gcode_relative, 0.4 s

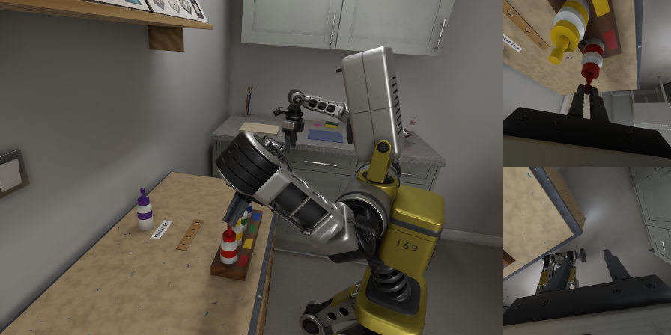R 432 -329 1067, 0 0 -100, 5 -100 0, 60. L 336 245 1048, 17 56 -81, -96 29 0, 12. Base. Camera -21 774 1481, 46 -79 -40, -85 -52 6

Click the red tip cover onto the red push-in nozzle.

T2 G91 G1 X0.0 Y0.0 Z-9.7 A0.0 B0.0 C0.0 S0.0
